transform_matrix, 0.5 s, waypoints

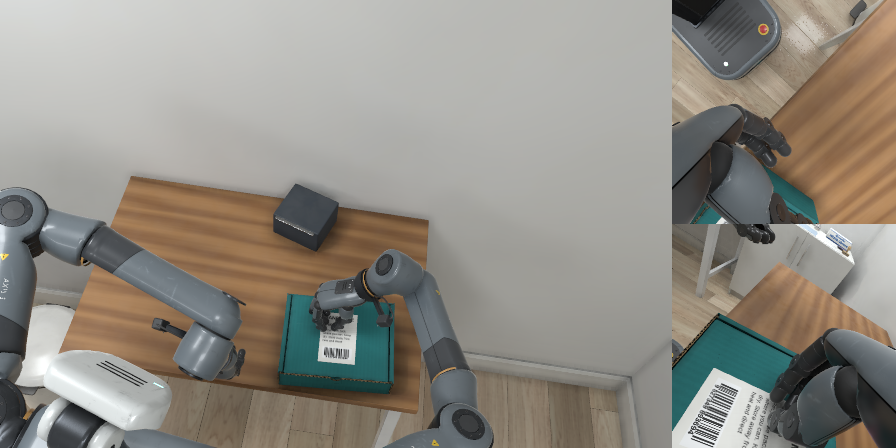R 535 -165 78, -12 1 -99, -6 100 2, 5, tips 16 36 123, 24 58 124, 6 57 124, -14 58 121. L 408 7 185, 89 -1 -45, 45 -1 89, 63, tips 17 -7 124, 27 -86 125, 6 -86 125, -16 -86 121. Base. Camera -112 -246 1323, 58 9 -81, 25 -97 8
right matrix: -0.991 -0.055 -0.124 0.535 -0.058 0.998 0.014 -0.165 0.123 0.021 -0.992 0.078; gripper: 0.005; thumb: 0.016 0.036 0.123; index: 0.024 0.058 0.124; middle: 0.006 0.057 0.124; ring: -0.014 0.058 0.121
left matrix: 0.013 0.452 0.892 0.408 1.000 -0.009 -0.010 0.007 0.004 0.892 -0.452 0.185; gripper: 0.063; thumb: 0.017 -0.007 0.124; index: 0.027 -0.086 0.125; middle: 0.006 -0.086 0.125; ring: -0.016 -0.086 0.121
base: 0.000 0.000 0.000

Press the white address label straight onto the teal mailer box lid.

right matrix: -0.991 -0.055 -0.125 0.535 -0.057 0.998 0.012 -0.166 0.124 0.019 -0.992 0.076; gripper: 0.006; thumb: 0.017 0.036 0.124; middle: 0.006 0.059 0.126
left matrix: 0.014 0.453 0.892 0.407 1.000 -0.010 -0.011 0.015 0.004 0.892 -0.453 0.185; index: 0.028 -0.086 0.125; ring: -0.016 -0.085 0.121
